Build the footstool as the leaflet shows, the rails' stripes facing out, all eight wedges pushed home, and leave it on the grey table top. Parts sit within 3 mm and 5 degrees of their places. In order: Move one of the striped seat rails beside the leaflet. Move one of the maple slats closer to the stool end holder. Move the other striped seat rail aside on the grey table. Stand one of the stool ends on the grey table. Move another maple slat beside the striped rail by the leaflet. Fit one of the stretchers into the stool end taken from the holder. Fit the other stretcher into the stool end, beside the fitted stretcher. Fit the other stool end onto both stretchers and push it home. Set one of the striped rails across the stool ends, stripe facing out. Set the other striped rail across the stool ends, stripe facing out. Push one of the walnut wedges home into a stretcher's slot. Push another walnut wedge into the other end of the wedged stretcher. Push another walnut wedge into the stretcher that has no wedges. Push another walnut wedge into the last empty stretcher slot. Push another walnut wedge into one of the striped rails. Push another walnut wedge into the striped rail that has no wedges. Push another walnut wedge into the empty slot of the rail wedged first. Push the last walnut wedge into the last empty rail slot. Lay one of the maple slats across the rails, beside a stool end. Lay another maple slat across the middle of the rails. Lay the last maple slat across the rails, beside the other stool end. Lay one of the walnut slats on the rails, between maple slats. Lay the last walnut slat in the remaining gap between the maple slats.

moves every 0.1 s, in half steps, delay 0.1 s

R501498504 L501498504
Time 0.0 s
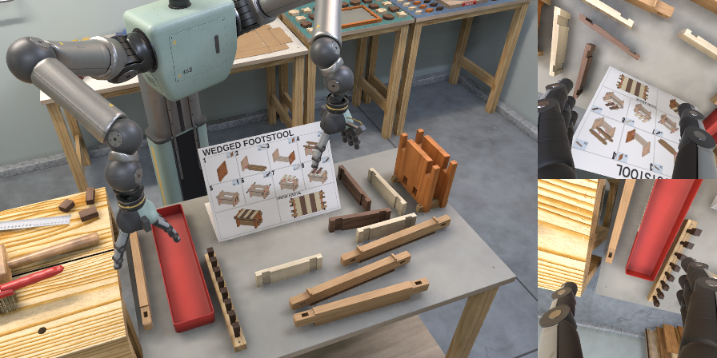C540 R420722450501600500575500566126t500425645i523574647m500574647r477574647e367621498 L541717533499600501425500434126t500576645i523426647m500426647r477426647e539618605

R499498504
R496496503
R494494503500502500500
R492492503500504498500
R488490502500506498500
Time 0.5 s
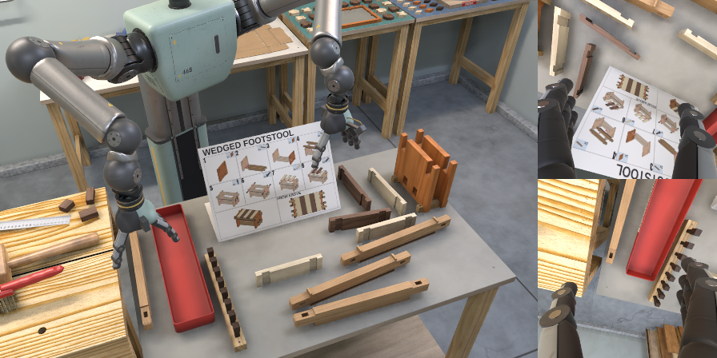C540 R419721450501600500576500565126t500425645i523574647m500574647r477574647e367620498 L541717533499600501425500434126t500576645i523426647m500426647r477426647e539618605

R484488501500506498500
R482486501500508498500e489492508
R480484503499510496500e485492508
R476482504499510496500e481494509
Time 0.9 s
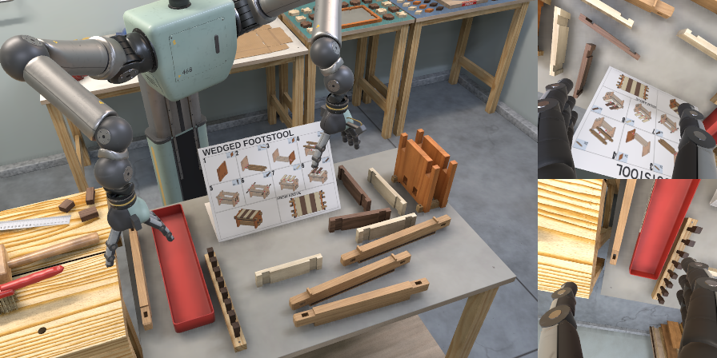C540 R415719450503600500580498560126t500425645i523574647m500574647r477574647e361620501 L541717533499600501425500434126t500576645i523426647m500426647r477426647e539618605

R474484504499510496500e477498510
R472484504501512494500e476498512
R471484507501514494500e472500513
R471484509501514494500e470500513
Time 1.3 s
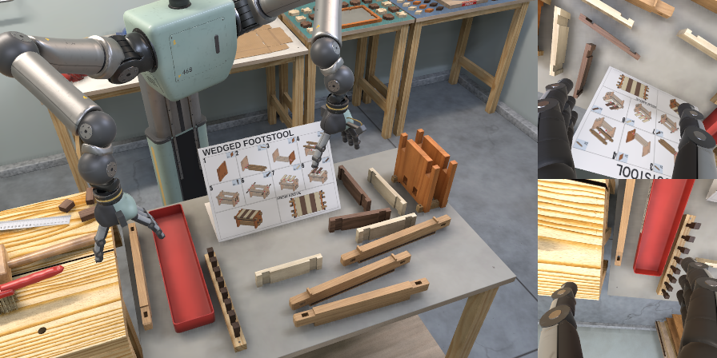C540 R410716450507600499584494553126t500425645i523574647m500574647r477574647e356619503 L541717533499600501425500434126t500576645i523426647m500426647r477426647e539618605

R471486511503516491500e468502515
R474488512505516491500e468506515
R474490516505516491500e466510515
R477490520504516489500e464512516
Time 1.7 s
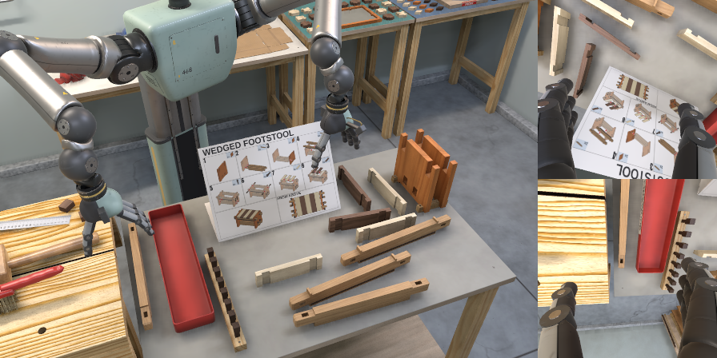C540 R404713452513599501589488543126t500425645i523574647m500574647r477574647e348620507 L541717533499600501425500434126t500576645i523426647m500426647r477426647e539618605

R479494522506516487500e462514516
R484496525508516487500e464520514
R490498528510514486500e466524514
R496502529510512486500e468526513
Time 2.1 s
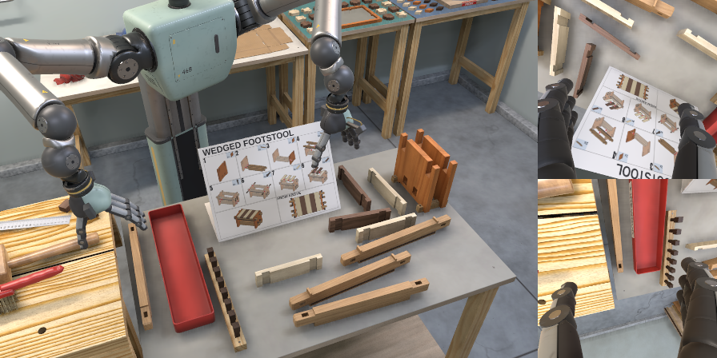C540 R400713456524597503592477531126t500425645i523574647m500574647r477574647e338624512 L541717533499600501425500434126t500576645i523426647m500426647r477426647e539618605

R503504532512512484500e468528513
R510504535512512484500
R516504538513510482500
R525504541513508482500
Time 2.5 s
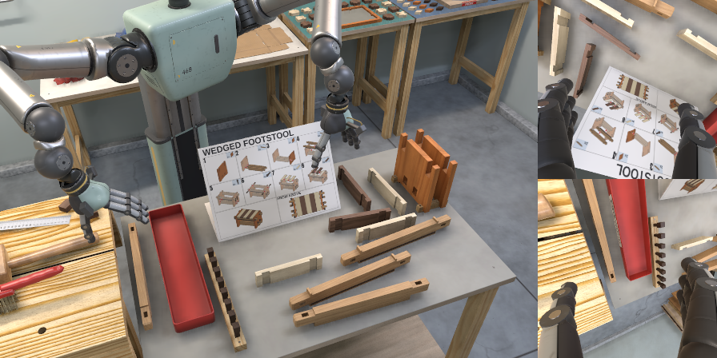C540 R401714462536593509591463520126t500425645i523574647m500574647r477574647e330631515 L541717533499600501425500434126t500576645i523426647m500426647r477426647e539618605

R533504543515506481500
R539502544515504481500e486550498
R548500547515502481500e491560493
R554496550516500483500e494556491
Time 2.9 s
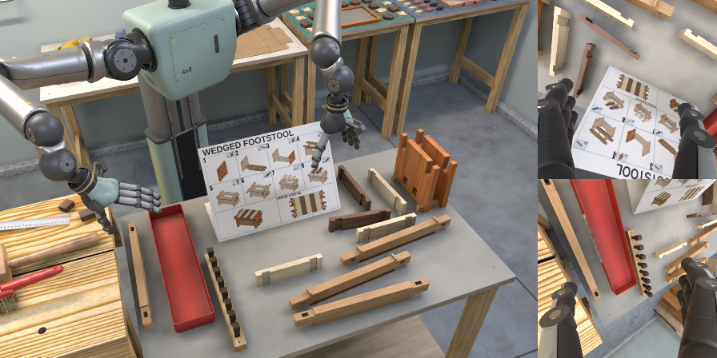C540 R409715471549585517585449511126t500425645i523574647m500574647r477574647e325641517 L541717533499600501425500434126t500576645i523426647m500426647r477426647e539618605

R559494553516496483500e502556486
R563488555516494483500e505558481
R568484556516492483500e515556477
R568480560516488485500
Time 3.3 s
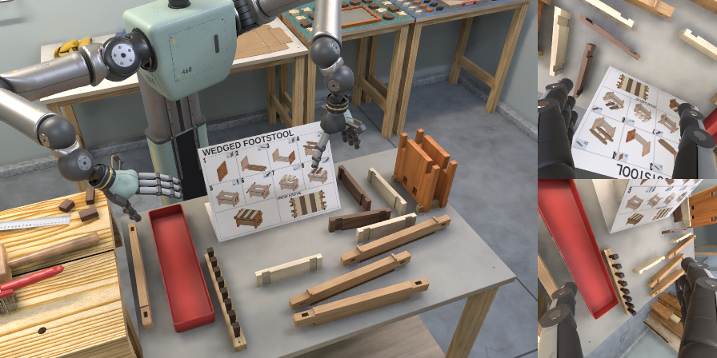C540 R425712483560575529577436507126t500425645i523574647m500574647r477574647e325654513 L541717533499600501425500434126t500576645i523426647m500426647r477426647e539618605

R569476562514486486500
R569472564512486488500e530538473
R567468568511484490500e535528468
R564464569507480493500e545524465
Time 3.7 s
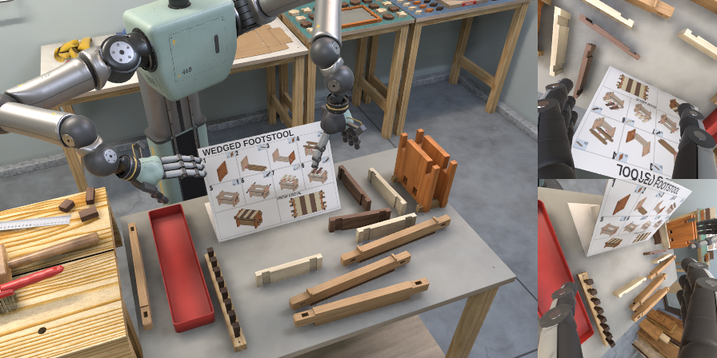C540 R438708495562567541570429508126t500425645i523574647m500574647r477574647e329661509 L541717533499600501425500434126t500576645i523426647m500426647r477426647e539618605

R558464570507480495500e547518464
R554464571505480495500e547510464
R545464570504478497500e551502464
R540464573502478500500e553494465
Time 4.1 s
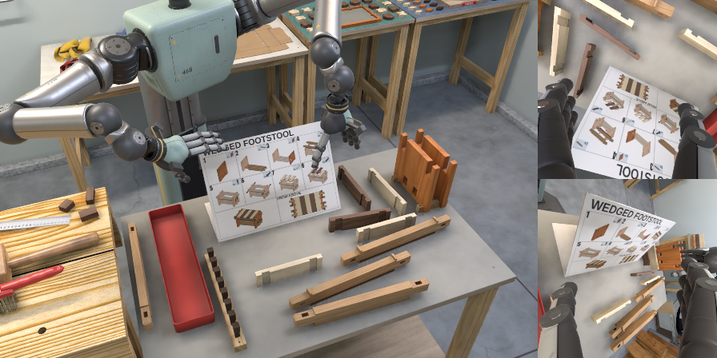C540 R451700510557562553566427515126t500425645i523574647m500574647r477574647e338664502 L541717533499600501425500434126t500576645i523426647m500426647r477426647e539618605

R533466570498480502500e552488470
R527470567497478505500e554476473
R520474564495480507500e553472475 L499500504
R514476561493482509500e551468478
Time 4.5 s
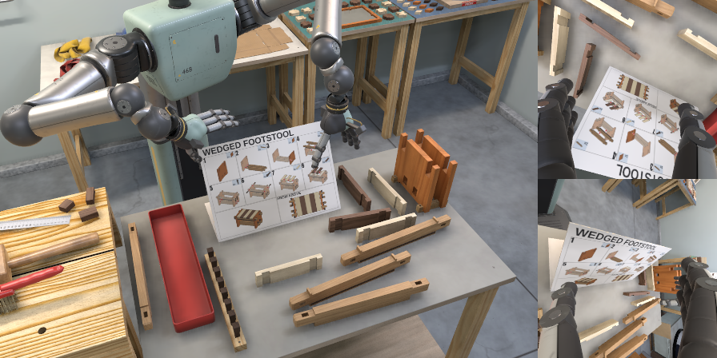C540 R457694524546565561565429527126t500425645i523574647m500574647r477574647e349661496 L541717533499600501425500434126t500576645i523426647m500426647r477426647e539618605

R507478560491482509500e550462482
R502482552489482510500e546456485
R499486547488484512500e547450489
R495488543488486514500e545452491
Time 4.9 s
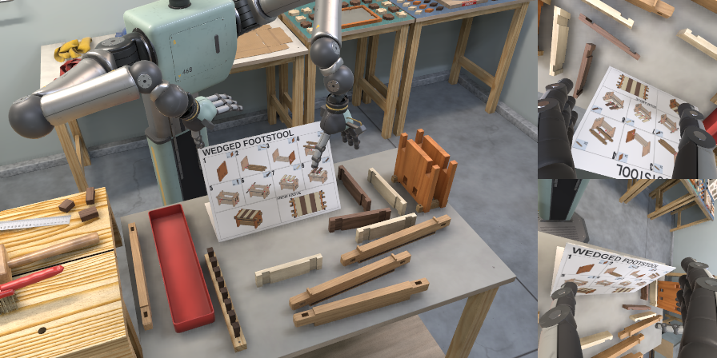C540 R459690537531573561566438542126t500425645i523574647m500574647r477574647e361650491 L541717533499600501425500434126t500576645i523426647m500426647r477426647e539618605

R492492538488488514500e540450496
R489494532486490512500e537448502
R486494527484492513500e533444507
R483496523484492513500e530446507
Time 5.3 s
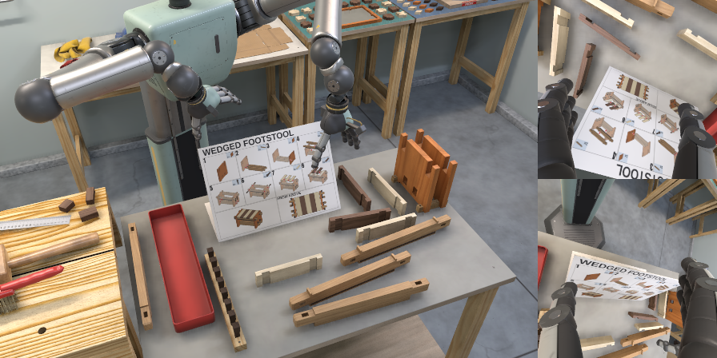C540 R457689543520581556568448552126t500425645i523574647m500574647r477574647e366642491 L541717533499600501425500434126t500576645i523426647m500426647r477426647e539618605

R483498519484494513500e528448510
R484500513484496513500e526448512
R483500509484496513500e523450515
R483498507484498513500e518454513
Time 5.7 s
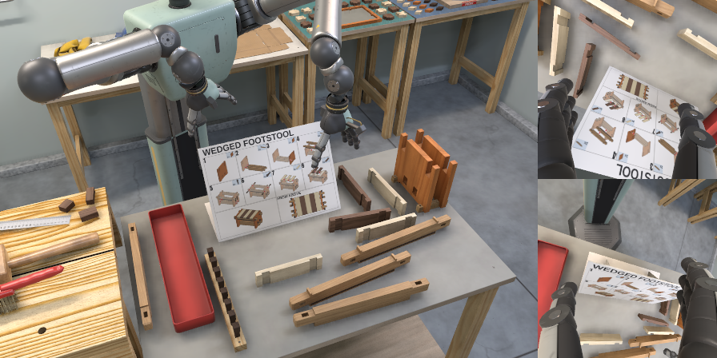C540 R453689546509588546570461560126t500425645i523574647m500574647r477574647e371630493 L541717533499600501425500434126t500576645i523426647m500426647r477426647e539618605

R483498505486500512500e517456516
R482498503485500510500e513458516
R482500501485500510500e511460517
R484498499487502508500e509466517
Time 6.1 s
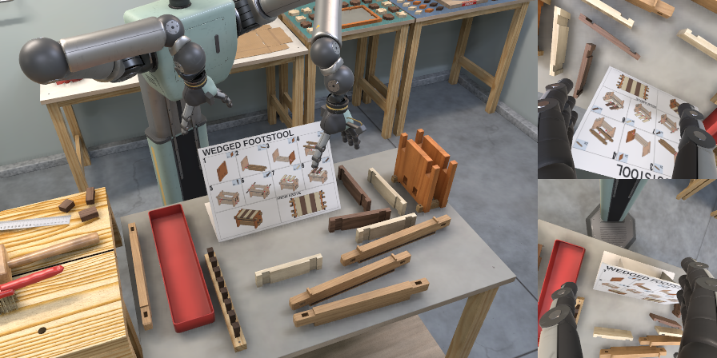C540 R448689546500594535573476564126t500425645i523574647m500574647r477574647e375619498 L541717533499600501425500434126t500576645i523426647m500426647r477426647e539618605

R486498498489502508500e508470515
R488498498491502506500e508474515
R488498498491502506500e506476515
R490498500493500505500e508480513
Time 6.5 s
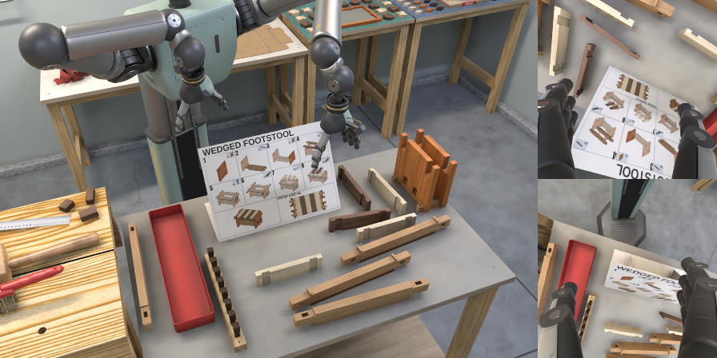C540 R446689545497596529575483564126t500425645i523574647m500574647r477574647e375614500 L541717533499600501425500434126t500576645i523426647m500426647r477426647e539618605

R492498499495500505500e507486509
R494498501494502503500e505488507
R496498501
hold
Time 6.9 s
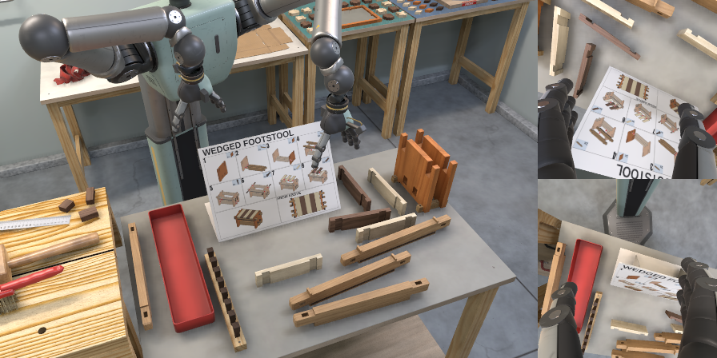C540 R444689544494597525576488564126t500425645i523574647m500574647r477574647e376610503 L541717533499600501425500434126t500576645i523426647m500426647r477426647e539618605

hold
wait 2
R499498504
R497498507
hold
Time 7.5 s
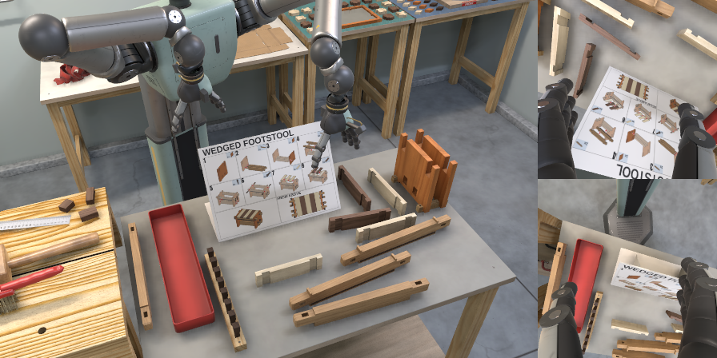C540 R444689544494597525576488564126t500425645i523574647m500574647r477574647e376610503 L541717533499600501425500434126t500576645i523426647m500426647r477426647e539618605

R499498504
hold
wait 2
B506502500
B515506501
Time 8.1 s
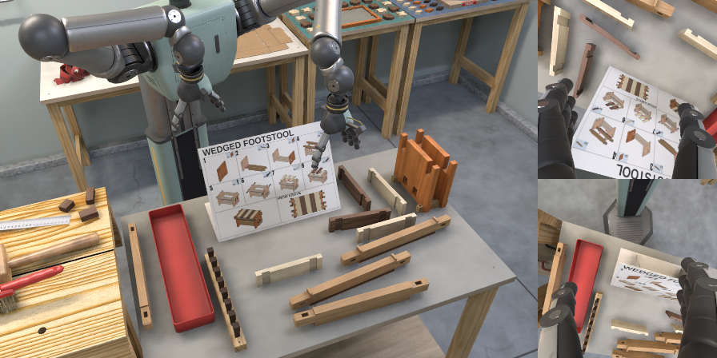C540 R444689544494597525576488564126t500425645i523574647m500574647r477574647e376610502 L541717533500600500425500434126t500576645i523426647m500426647r477426647e540618604

B525509502
B534512502
B541515503
B546517503
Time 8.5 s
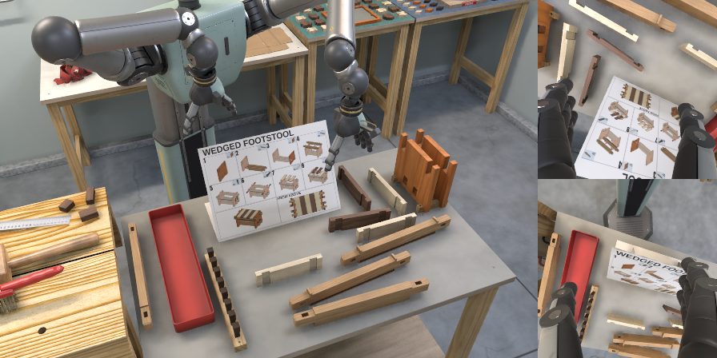C540 R455689538494597525576488564126t500425645i523574647m500574647r477574647e386610497 L552717528500600501425500434126t500576645i523426647m500426647r477426647e548619600

B549518503
B548517503
B546517503
B542515503
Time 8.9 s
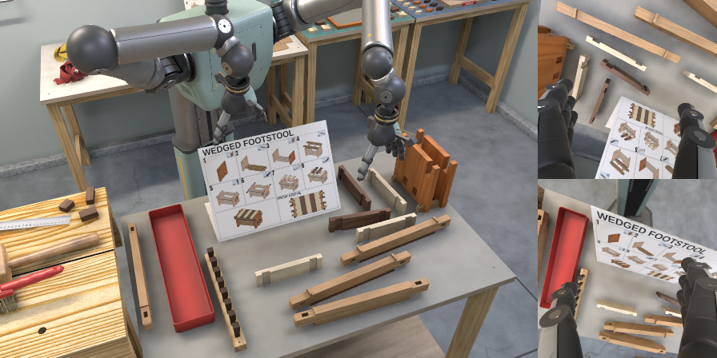C540 R479689526494597525575488565126t500425645i523574647m500574647r477574647e410610484 L576717517499600501426500433126t500576645i523426647m500426647r477426647e572618588

B535513502
B528510502
B519507501
B509503501
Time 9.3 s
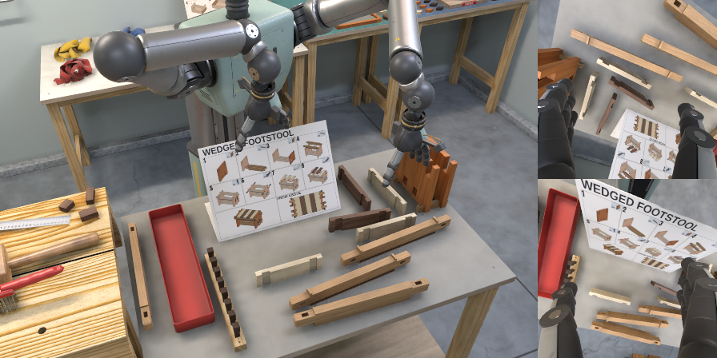C540 R491689520493597525574488566126t500425645i523574647m500574647r477574647e423610477 L588717511499600501426500433126t500576645i523426647m500426647r477426647e584618583

hold
hold
hold
hold
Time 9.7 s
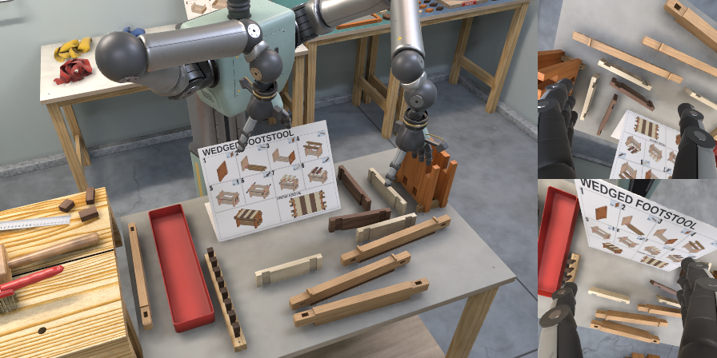C540 R490689520494597525574488566126t500425645i523574647m500574647r477574647e423610477 L588716511500600500426500433126t500576645i523426647m500426647r477426647e585618583

hold
hold
hold
hold
